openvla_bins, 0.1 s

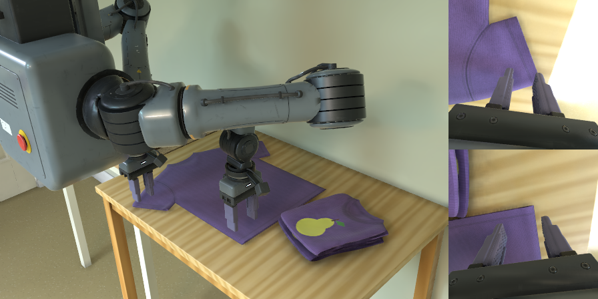R 44 168 1198, 5 88 48, -73 36 -58, 56. L -224 121 1366, 5 88 48, -73 36 -58, 32. Base. Camera 777, -5 -88 -47

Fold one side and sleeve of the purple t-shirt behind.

128 133 131 127 128 128 80 128 130 130 128 128 128 87 128 128 128
